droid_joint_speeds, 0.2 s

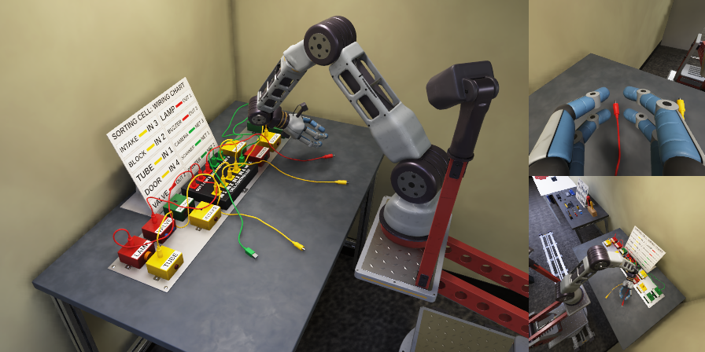R joints 14 41 104 -42 83 -112, 671 -261 104, -68 -51 -52, -57 82 -6, 19, tips 18 -18 147, 18 17 147, -18 17 147, -18 -18 147. Torso joints 345. Base. Camera 269 1028 930, 35 -72 -60, -91 -42 -2

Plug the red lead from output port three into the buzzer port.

[0.09, 0.24, 0.20, -0.39, -0.08, -0.05, 0.85, 0.000, 0.000, 0.000, 0.000, 0.000, 0.000, 0.000, 0.000, 0.000, 0.000, 0.000, 0.000, 0.000, 0.000, 0.000, 0.00]
